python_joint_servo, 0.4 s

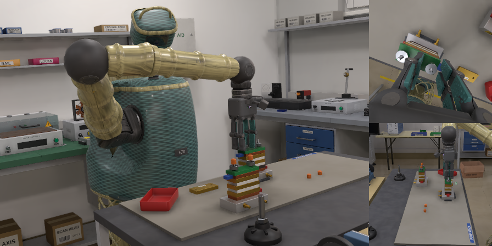R joints 124 33 77 122 -62 -81 -100, 541 -5 134, -1 1 -100, 5 -100 -1, 37. Torso joints 408. Camera 1482 -972 410, -78 61 -15, 62 78 -6
arm.servo_j([2.161, 0.578, 1.345, 2.122, -1.086, -1.414, -1.741])
arm.gripper.move(0.037)
torso.move(0.408)

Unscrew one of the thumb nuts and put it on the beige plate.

arm.servo_j([2.283, 0.549, 1.215, 2.123, -1.019, -1.317, -0.915])
